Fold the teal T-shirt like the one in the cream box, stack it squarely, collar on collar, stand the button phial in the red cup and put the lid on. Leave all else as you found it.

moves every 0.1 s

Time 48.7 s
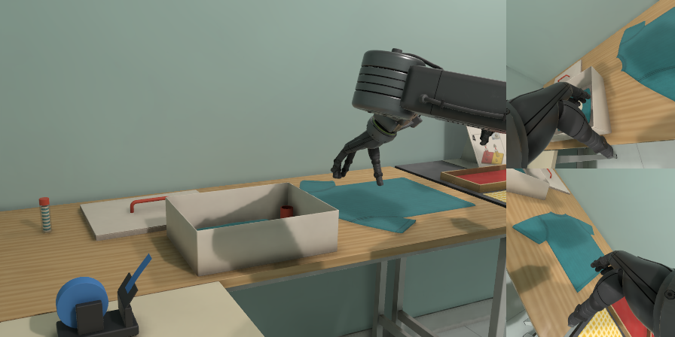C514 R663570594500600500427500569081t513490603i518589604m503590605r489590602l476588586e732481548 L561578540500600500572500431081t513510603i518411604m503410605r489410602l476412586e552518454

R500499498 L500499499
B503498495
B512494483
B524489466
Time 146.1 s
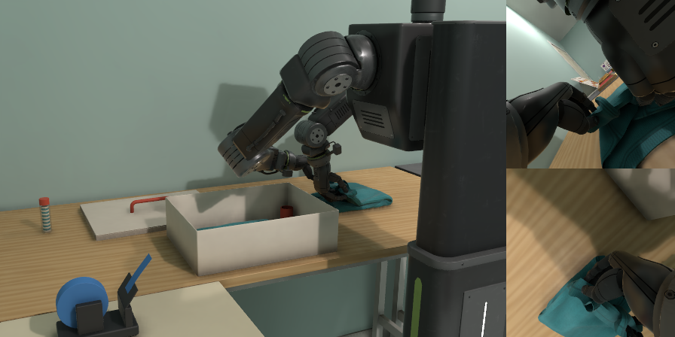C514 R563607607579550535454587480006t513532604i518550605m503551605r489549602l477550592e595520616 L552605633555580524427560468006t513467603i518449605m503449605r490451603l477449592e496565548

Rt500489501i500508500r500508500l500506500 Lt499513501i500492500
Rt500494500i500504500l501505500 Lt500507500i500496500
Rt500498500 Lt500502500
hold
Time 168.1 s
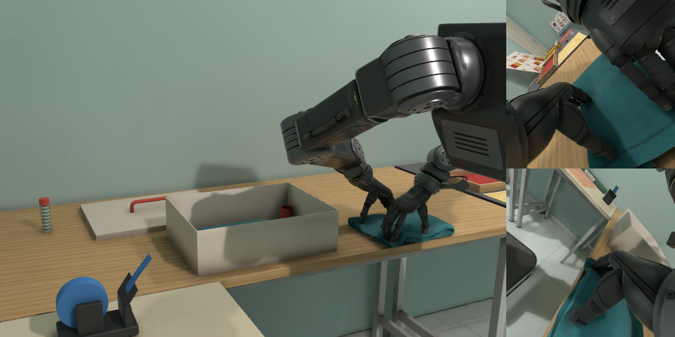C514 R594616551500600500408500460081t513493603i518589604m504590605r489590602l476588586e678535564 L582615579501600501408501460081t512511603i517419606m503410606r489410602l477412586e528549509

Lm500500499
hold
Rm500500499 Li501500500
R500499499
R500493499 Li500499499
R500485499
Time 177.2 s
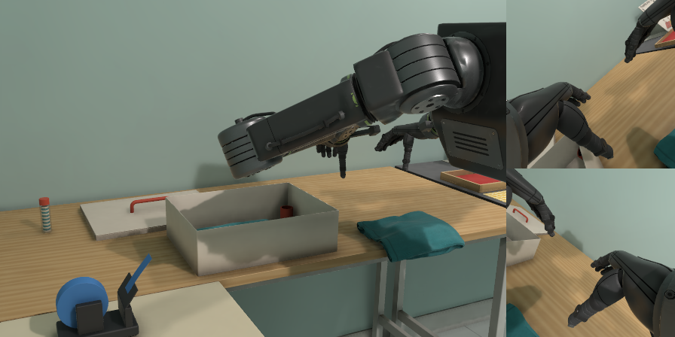C514 R589576586466593517450467580081t512489603i518589604m504590605r489590602l476588586e692536558 L552577572512594533515531406081t512511603i517412605m504410606r489410602l477412586e500548479

R486497506500507504500 L487495501504486496500
R486497505499507504500 L488495502504487496500
R487497505499507504500 L488496501503488496500
R488497505500506503500 L490497501503489497500
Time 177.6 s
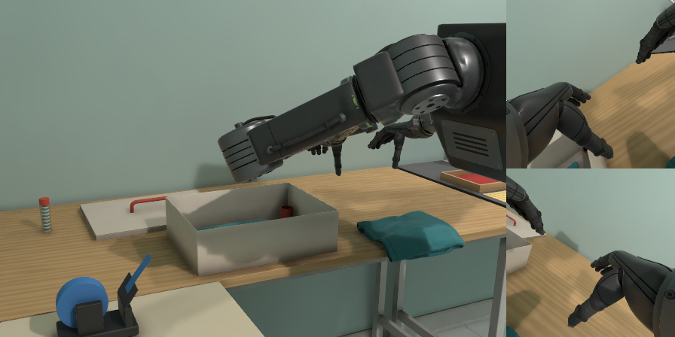C514 R584576588464591519459466585081t512489603i518589604m504590605r489590602l476588586e686539559 L548576573511592538531533411081t512511603i517412605m504410606r489410602l477412586e500549478

R489498504500505503500 L491498500502491497500
R493498503 L494498500502494498500
hold
hold
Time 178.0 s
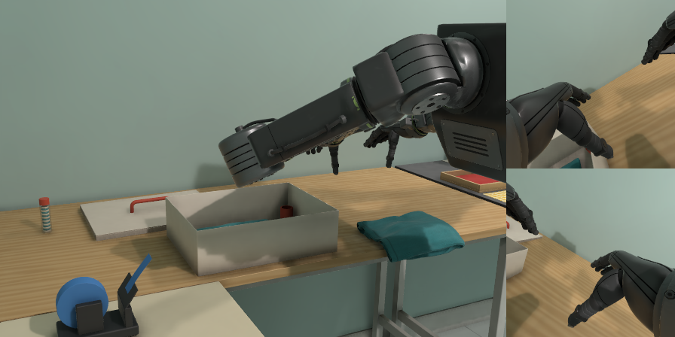C514 R581575589463591520462466586081t512489603i518589604m504590605r489590602l476588586e683540560 L546576574511591541538534414081t512511603i517412605m504410606r489410602l477412586e501551477

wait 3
R501500499 L501500500
R502500499 L502500500
hold
hold
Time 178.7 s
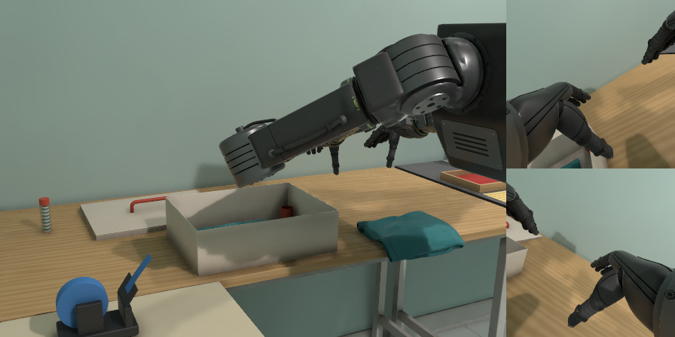C514 R582575589463591520462465586081t512489603i518589604m504590605r489590602l476588586e683540560 L546576574511591541537534414081t512511603i517412605m504410606r489410602l477412586e501551478

hold
hold
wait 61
B497499500
B489495500
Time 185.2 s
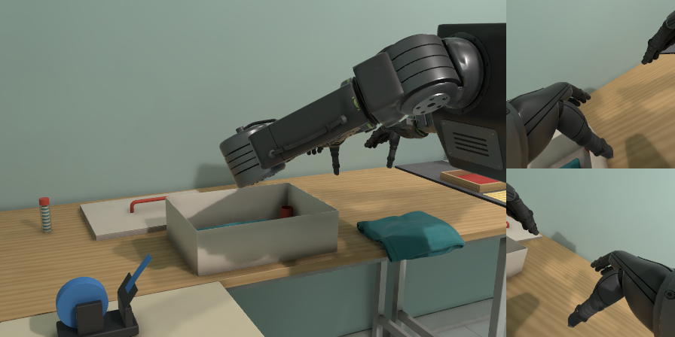C514 R582576589463591520462466586081t512489603i518589604m504590605r489590602l476588586e684540560 L547576573511591540538534414081t512511603i517412605m504410606r489410602l477412586e501551477

B478489500
B467483500
B457479500
B450475500
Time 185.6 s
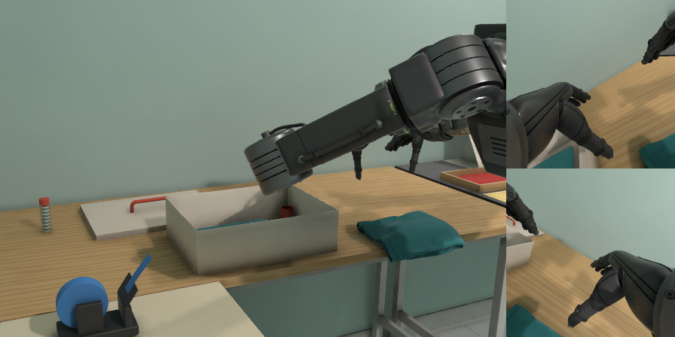C514 R596575577463591520462465586081t512489603i518589604m504590605r489590602l476588586e696540550 L560576562511591541537534414081t512511603i517412605m504410606r489410602l477412586e513551468

B445473500
L500500500 B444472500
B445473500
B448475501
